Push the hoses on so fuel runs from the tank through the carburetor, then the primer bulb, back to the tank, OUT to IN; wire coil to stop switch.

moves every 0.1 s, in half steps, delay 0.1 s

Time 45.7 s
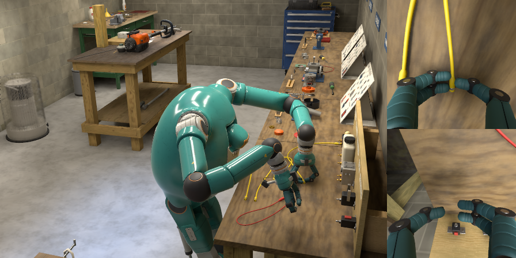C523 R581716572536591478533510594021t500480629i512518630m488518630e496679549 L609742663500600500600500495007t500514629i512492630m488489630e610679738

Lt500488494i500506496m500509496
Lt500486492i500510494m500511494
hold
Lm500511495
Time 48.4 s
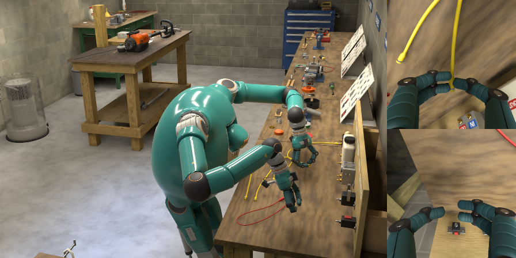C523 R581716572536591478533510594021t500480629i512518630m488518630e496679549 L615726672525595480591485539002t500511628i512492630m488491630e610674758

L547484561489442512500
L548486558497444522500
L551488549502446531500
L553492540503450537500
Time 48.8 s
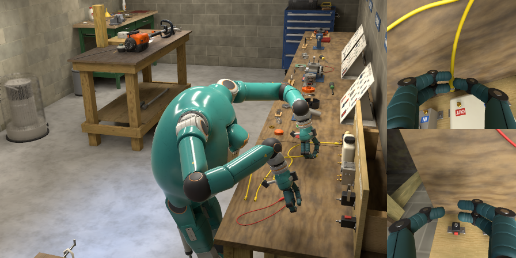C523 R581716572536591478533510594021t500480629i512518630m488518630e496679549 L625722685526595483566495575002t500511628i512492630m488491630e607673769

L553498529505456541500
L550502518507464540500
L542508507505476530500
L536510501504488518500
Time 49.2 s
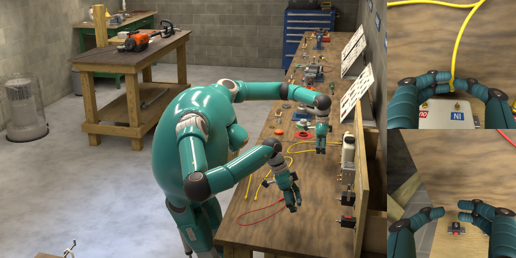C523 R581716572536591478533510594021t500480629i512518630m488518630e496679549 L636722692500600492536507593002t500511628i512492630m488491630e608672765

L530510496
L523510495
L513506496
hold
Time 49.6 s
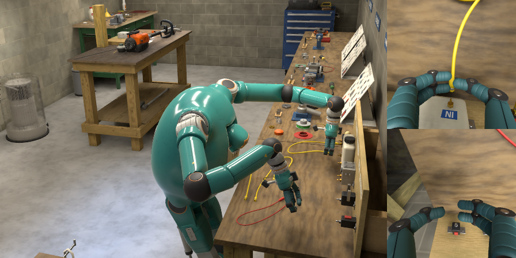C523 R581716572536591478533510594021t500480629i512518630m488518630e496679549 L643724691492599493531509595002t500511628i512492630m488491630e610673759

hold
hold
hold
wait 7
L506502498499500496500
